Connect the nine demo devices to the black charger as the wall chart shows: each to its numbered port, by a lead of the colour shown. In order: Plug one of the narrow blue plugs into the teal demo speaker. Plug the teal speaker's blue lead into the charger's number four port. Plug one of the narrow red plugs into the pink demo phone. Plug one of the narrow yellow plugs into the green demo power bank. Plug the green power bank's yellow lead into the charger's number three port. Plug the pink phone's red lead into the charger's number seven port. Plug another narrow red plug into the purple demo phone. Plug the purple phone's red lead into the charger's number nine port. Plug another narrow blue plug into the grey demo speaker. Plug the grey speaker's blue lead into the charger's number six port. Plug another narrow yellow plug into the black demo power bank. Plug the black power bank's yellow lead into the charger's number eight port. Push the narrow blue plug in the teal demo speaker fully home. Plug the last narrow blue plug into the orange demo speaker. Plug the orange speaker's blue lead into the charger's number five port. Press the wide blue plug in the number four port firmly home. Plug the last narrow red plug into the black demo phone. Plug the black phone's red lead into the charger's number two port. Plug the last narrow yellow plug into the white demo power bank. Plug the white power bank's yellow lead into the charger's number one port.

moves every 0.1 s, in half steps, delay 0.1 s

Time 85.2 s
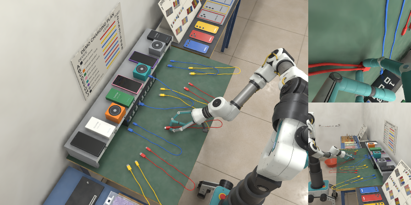C556 R517839446421561495439421496040t500553654i511506699m489506699e646762492

Ri494497498
Ri498499500m502499500
hold
Ri498498500
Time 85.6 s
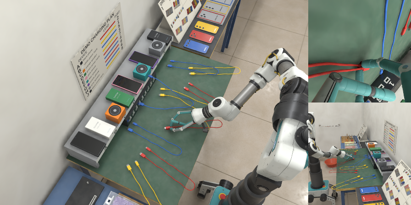C556 R517839446421561495439421496037t500553654i509505698m491505698e646762492

R501500497
hold
hold
R506482498
R511466502
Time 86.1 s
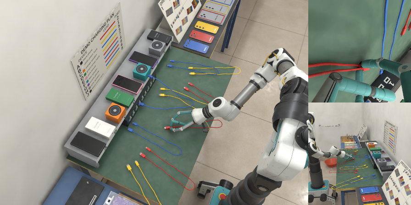C556 R517838445421561495439421496036t500553654i509504698m491504698e646762492

R515446514500506500500i498499499
R511438526500512500500i496499499m503499499
R484440547500524500500m504498498
R449446564500532500500m505498498e474492511
